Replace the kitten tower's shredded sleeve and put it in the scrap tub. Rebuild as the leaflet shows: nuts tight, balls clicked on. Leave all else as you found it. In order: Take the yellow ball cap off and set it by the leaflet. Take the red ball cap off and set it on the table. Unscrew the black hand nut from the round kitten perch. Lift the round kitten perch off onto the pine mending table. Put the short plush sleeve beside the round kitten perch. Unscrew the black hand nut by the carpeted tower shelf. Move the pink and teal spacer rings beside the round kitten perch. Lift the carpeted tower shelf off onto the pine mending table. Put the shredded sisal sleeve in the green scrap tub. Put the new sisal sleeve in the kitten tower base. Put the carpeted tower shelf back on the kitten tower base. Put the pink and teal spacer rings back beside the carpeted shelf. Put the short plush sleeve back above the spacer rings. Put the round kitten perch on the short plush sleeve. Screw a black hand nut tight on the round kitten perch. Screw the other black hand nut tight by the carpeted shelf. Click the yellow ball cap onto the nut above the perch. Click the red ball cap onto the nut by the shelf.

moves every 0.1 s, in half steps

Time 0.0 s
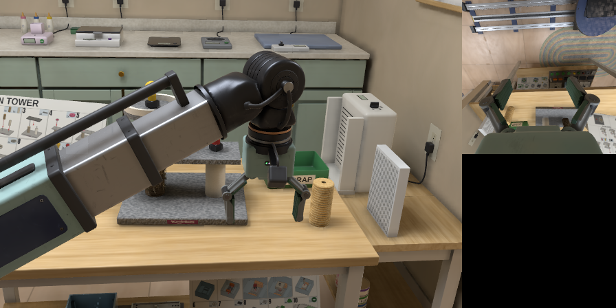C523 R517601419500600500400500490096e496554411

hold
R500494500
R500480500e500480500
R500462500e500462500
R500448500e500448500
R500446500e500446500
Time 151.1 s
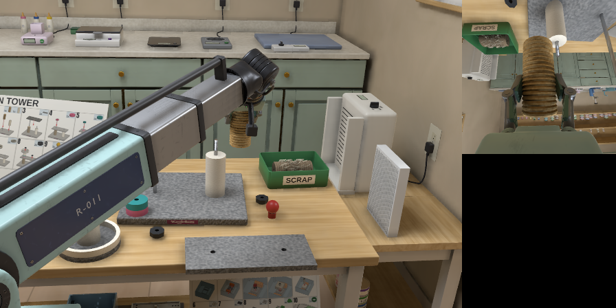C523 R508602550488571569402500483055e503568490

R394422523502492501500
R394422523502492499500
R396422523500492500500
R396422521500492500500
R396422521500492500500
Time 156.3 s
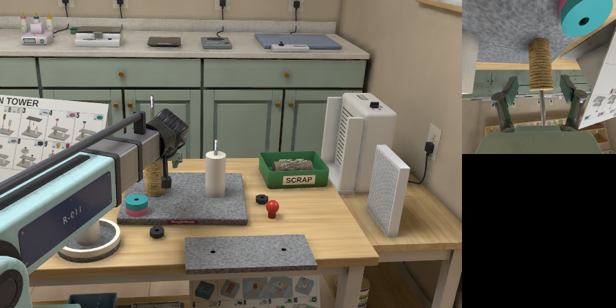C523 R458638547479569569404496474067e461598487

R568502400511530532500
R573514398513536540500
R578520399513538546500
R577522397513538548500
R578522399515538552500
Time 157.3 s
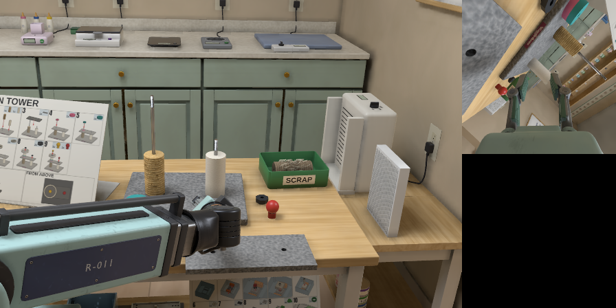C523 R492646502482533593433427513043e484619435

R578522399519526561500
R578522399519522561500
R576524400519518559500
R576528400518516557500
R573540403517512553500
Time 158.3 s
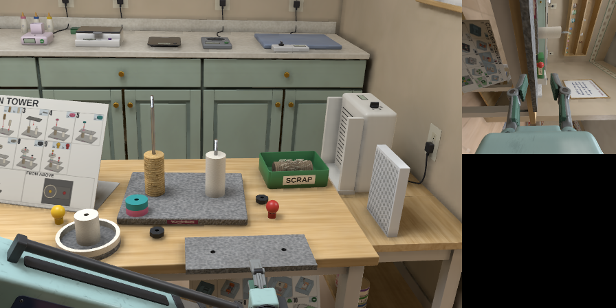C523 R519667469490500600500400500043e505652404

R501534518
R499516511
hold
hold
hold
R499500517
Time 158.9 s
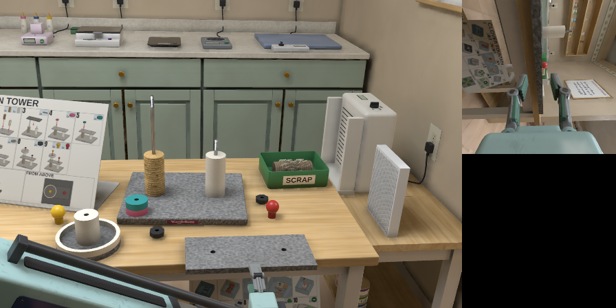C523 R519670471490500600500400500043e506656406

R497500534
R495500547
R495500547
R495498543
R498500536
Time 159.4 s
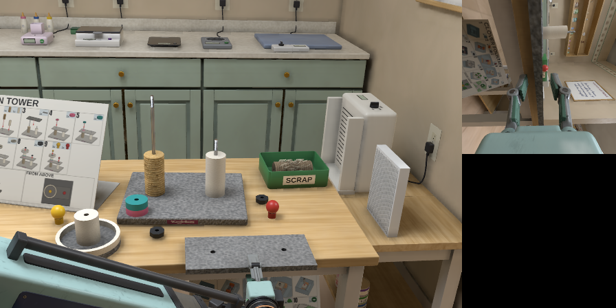C523 R518670480490500600500400500043e506656413

R498500523
hold
R499500502
hold
R500500500500500500460
R500500500500500500460
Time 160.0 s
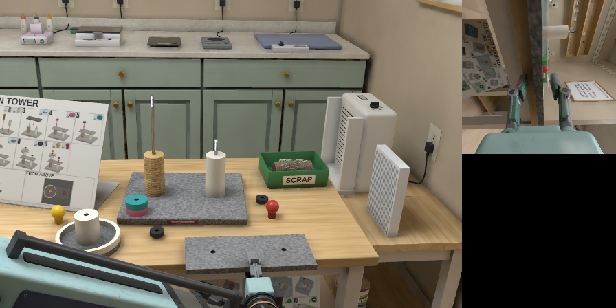C523 R518670483490500600500400500042e505657416

R500500500500500500460
R500500500500500500473
hold
hold
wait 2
R499476502
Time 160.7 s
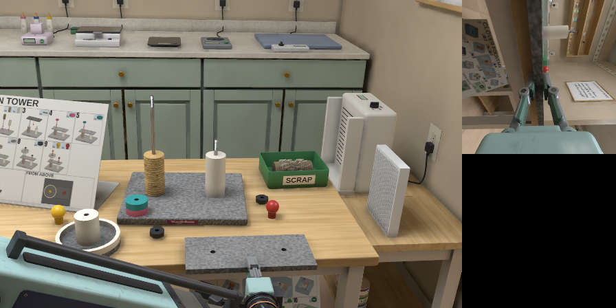C523 R518670483490500600500400500014e505657416

R495450505
R488418516
R479398529
R469388544
R463388554
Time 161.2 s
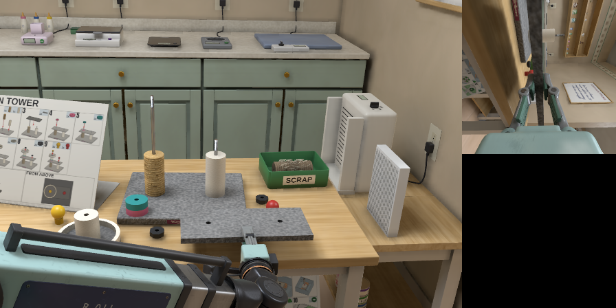C523 R514651489490502599500400502014e502641419

R460390559504502499500
R459392561
R458390559
R459390561502502501500
R459390561502504501500
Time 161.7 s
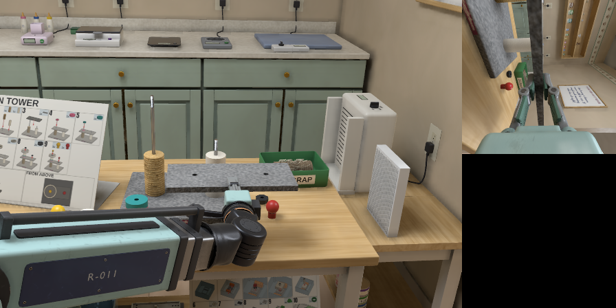C523 R505627502492501600500400501014e492621429

R459392561
R458392559
R460392559504502499500
R459390561
R459390561
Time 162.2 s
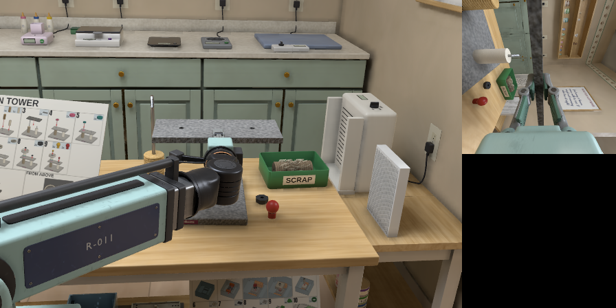C523 R496603516494501600500400501014e484602439

R458392564502502501500
R456398566
R448408575
R443422585504502499500
R437442594
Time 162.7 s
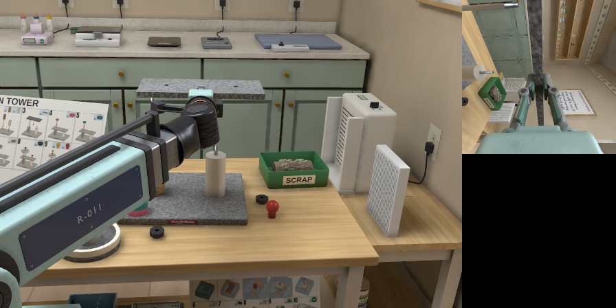C523 R485582533496501600500400501014e475585453

R434466597
R441504585
R454536567
R473560539
R490566515
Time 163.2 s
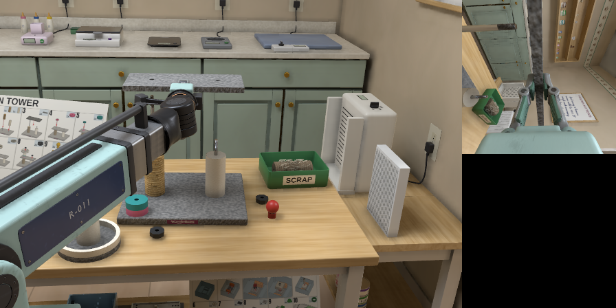C523 R474587548496500600500400500014e466587469

R497554503500500500500
R499538498
R500522500
hold
hold
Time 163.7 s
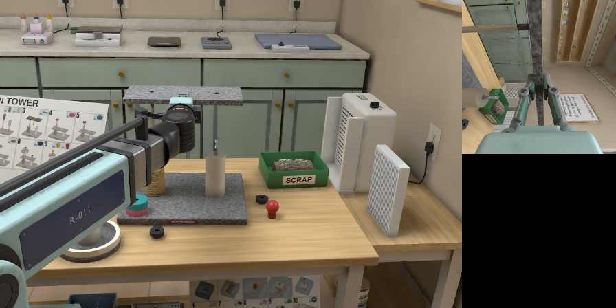C523 R474594548496501600500400501014e466593469

hold
R499518498
R499538498502500501500
R500566500
R500580500
R500592500
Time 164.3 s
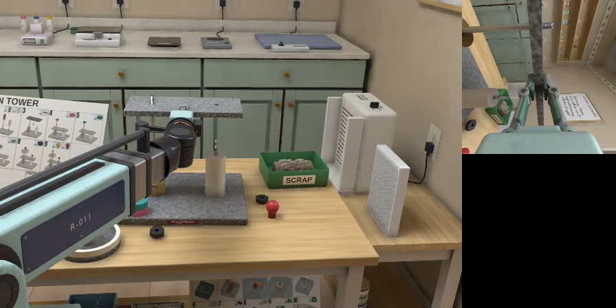C523 R474604548496500600500400500014e466602469

R500594500
R500584500
R500570500
R499550498
R499534498
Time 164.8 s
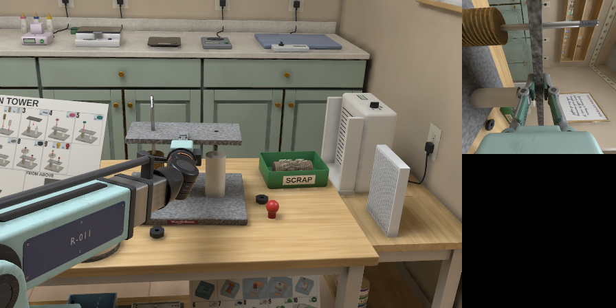C523 R474621548496500600500400500014e466616469

hold
R498506501
hold
hold
hold
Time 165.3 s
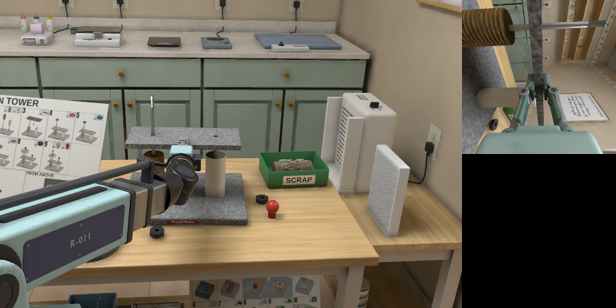C523 R474624548496500600500400500014e466618469

R500514500502500499500
R500530500
R500544500
R500544500
R502538499
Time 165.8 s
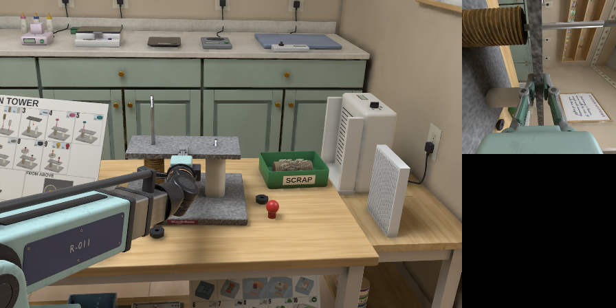C523 R474631548496500600500400500014e466624470

R502528499
R500516500
hold
hold
hold
R500502500498500501530
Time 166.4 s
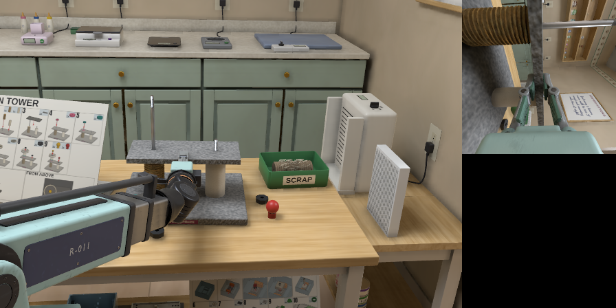C523 R474634548496500600500400500014e466627470

hold
hold
hold
hold
hold
R500500485
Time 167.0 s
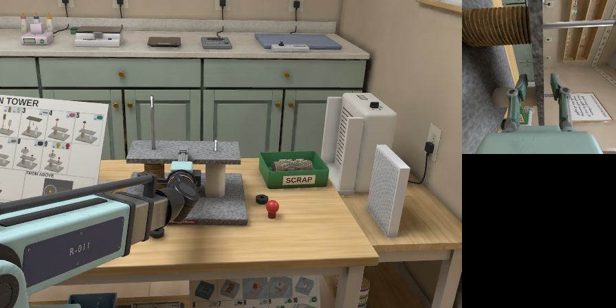C523 R474634548496500600500400500044e466627470

R500500463
R497500437499500498535
R490504420499500496500
R478510423491498482500
R465516441474496459500
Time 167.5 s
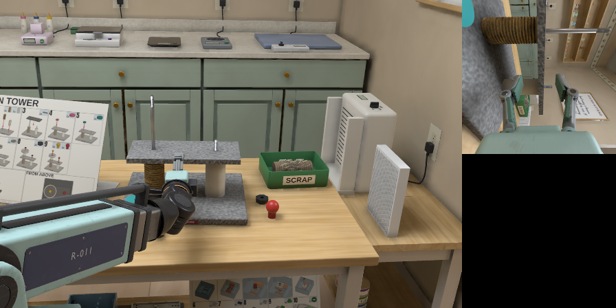C523 R472636534496504600494400503073e464626457

R457520464462494440500
R457520481458490433500
R461518488459486435500
R462516492459482437500
R464516491459478437500
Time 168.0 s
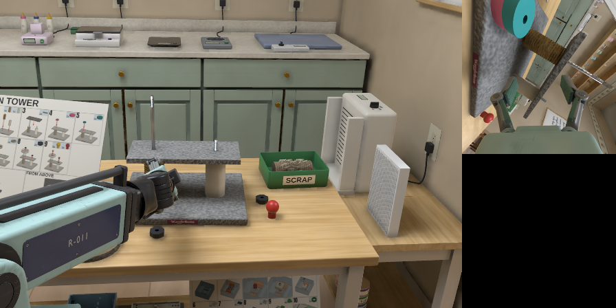C523 R462639530496536593446421528079e456615454

R462518492457470437500
R462520490455466436500
R462520490453460436500
R461520488452456439500
R459520489453450443500
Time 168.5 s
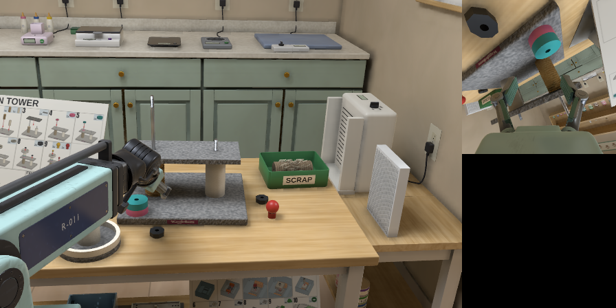C523 R453644528497567574409467526079e449604461

R457520487454448446500
R457520487456448454500
R457518489461452463500
R469512492473466476500
hold
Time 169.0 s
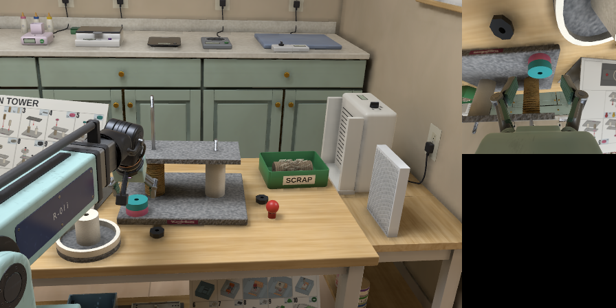C523 R445647525498586551400499497079e441598472

hold
hold
hold
R499522513519500501500
R498542523535500500500
R499556534542500501500
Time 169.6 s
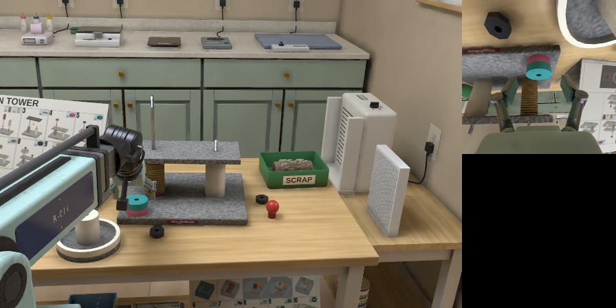C523 R444651527498582558400500496079e441602470

R500554535535500500500
R500548537523502502500
R501538533
R500522521504500501500
R501510510502500499460
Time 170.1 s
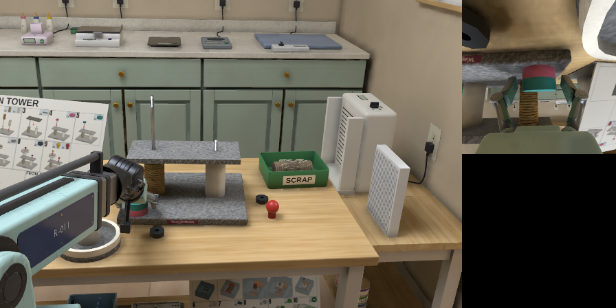C523 R444661534498571571400500497079e441615470

R501502502500500500460
R500500500500500500460
R500500500500500500460
R500500500500500500490
R500500500500500500490
R500500500500500500490
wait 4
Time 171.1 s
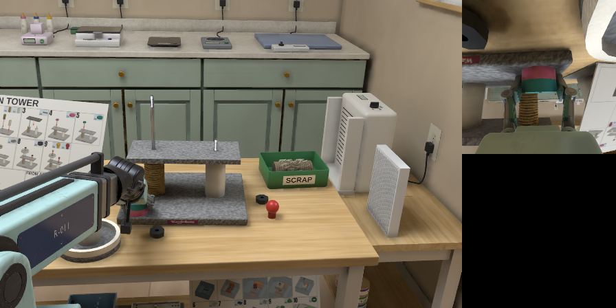C523 R444661535498571571400500497057e441616471

R500476500
R500448500
R500412500
R500390500
R500374500
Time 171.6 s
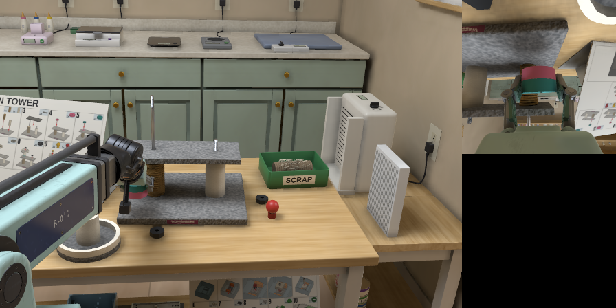C523 R444645535498571571400500497057e441605470

R500368500
R501368504
R503368510
R505368519
R508370529
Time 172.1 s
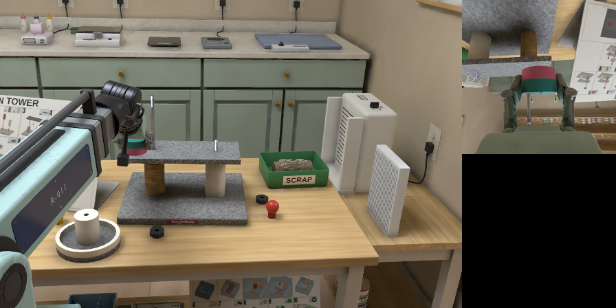C523 R445615536498571571400500497057e441581471

R511374540500498500500
R514378550
R517384562
R519388569
R522398577
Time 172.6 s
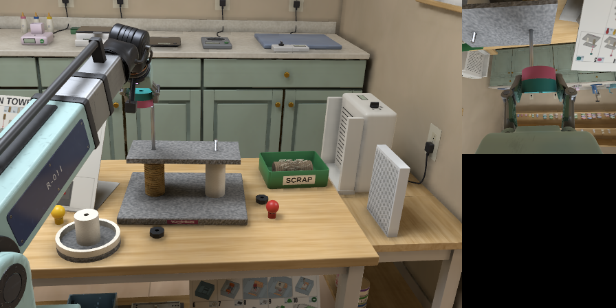C523 R449589549497571570400500496057e445558484

R524412578
R522450571
R518490555
R509532533
R504552515
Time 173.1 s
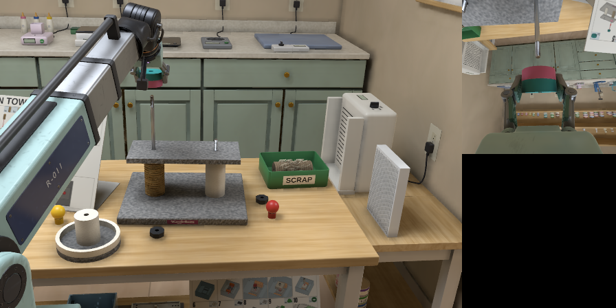C523 R452583562497571570400500496057e449550498

R501552504
R500542500
R500524500
hold
hold
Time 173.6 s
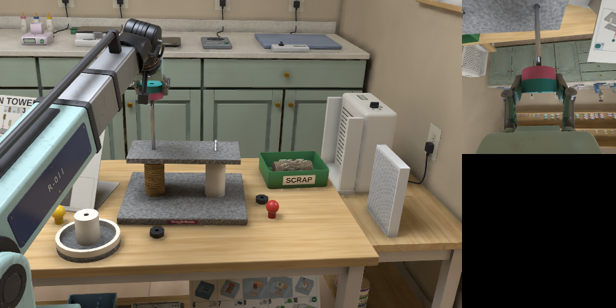C523 R452590562497571571400500496057e449557498

hold
R499522498
R500550500
R500582500
R500600500
R499610498
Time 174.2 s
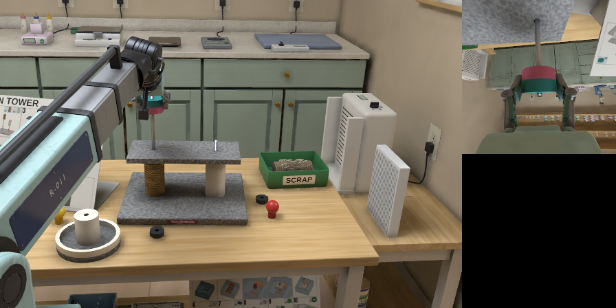C523 R452602562497571571400500496057e449567498

R500612500
R500604500
R499590498
R499568498
R499546498
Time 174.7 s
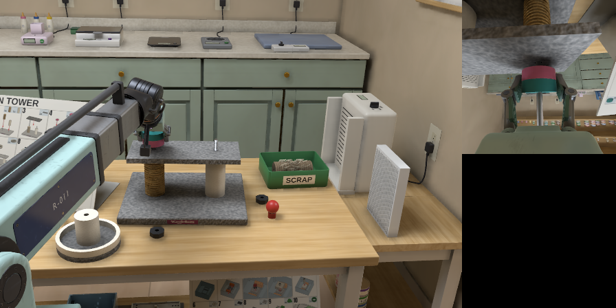C523 R452624562497571571400500496057e449586497

R500524500
R500510500
hold
hold
R500502500500500500522
hold
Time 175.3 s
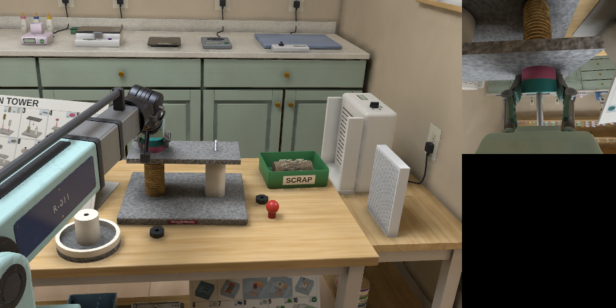C523 R452627562497571571400500496057e449588497

hold
hold
hold
hold
R500492492
R500476477
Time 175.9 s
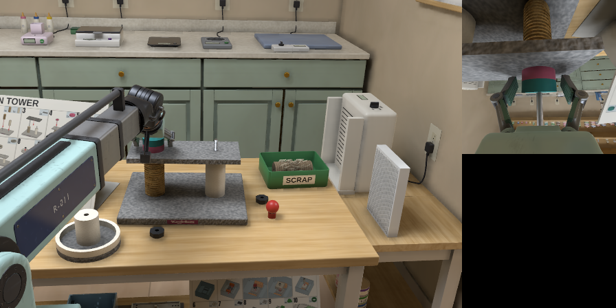C523 R452627561497571571400500496079e449588497

R498464455498500501497
R492456434498500499500
R479472417489500499500
R461498407477500498500
R448526402465500500500
